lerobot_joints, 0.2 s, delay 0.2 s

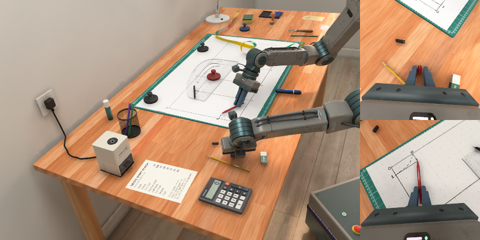R joints 2 31 104 36 -75 -7, 558 -389 19, 48 13 -87, 26 -97 0, 8. L joints 50 -19 35 17 -86 -90, 698 -100 15, -12 -48 -87, -97 24 0, 17. Torso joints 737. Camera 1067 736 832, -17 -80 -58, -95 29 -11
{"right_j1.pos": 2.4, "right_j2.pos": 31.1, "right_j3.pos": 104.4, "right_j4.pos": 36.2, "right_j5.pos": -75.0, "right_j6.pos": -7.5, "right_grip.pos": 7, "left_j1.pos": 49.7, "left_j2.pos": -19.4, "left_j3.pos": 34.7, "left_j4.pos": 17.4, "left_j5.pos": -85.6, "left_j6.pos": -90.0, "left_grip.pos": 16, "t1.pos": 737.1}

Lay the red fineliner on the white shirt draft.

{"right_j1.pos": 2.4, "right_j2.pos": 31.1, "right_j3.pos": 104.3, "right_j4.pos": 36.2, "right_j5.pos": -75.0, "right_j6.pos": -7.5, "right_grip.pos": 32, "left_j1.pos": 49.8, "left_j2.pos": -19.4, "left_j3.pos": 34.5, "left_j4.pos": 17.4, "left_j5.pos": -85.4, "left_j6.pos": -90.1, "left_grip.pos": 32, "t1.pos": 737.0}
